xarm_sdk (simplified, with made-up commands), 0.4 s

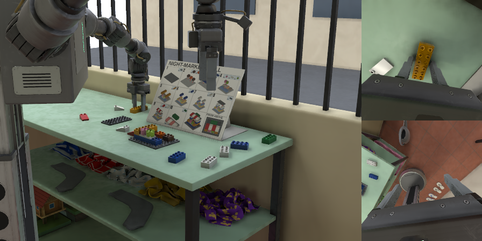R 459 -292 364, 0 0 -100, 0 -100 0, 110. L 295 822 20, 0 0 -100, 75 -67 0, 44. Base. Camera 301 -1313 560, 9 96 -27, 100 -9 0
right.set_servo_cartesian([458.9, -291.8, 363.7, 180.0, 0.0, 0.0])
right.set_gripper_position(850)
left.set_servo_cartesian([295.3, 821.7, 19.5, -180.0, 0.0, 48.2])
left.set_gripper_position(339)
base.move(0.0, 0.0, 0.0)

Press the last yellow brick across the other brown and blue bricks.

right.set_servo_cartesian([459.0, -292.1, 363.6, 180.0, 0.1, 0.0])
left.set_servo_cartesian([295.0, 821.6, 20.6, -180.0, 0.0, 48.2])
left.set_gripper_position(0)
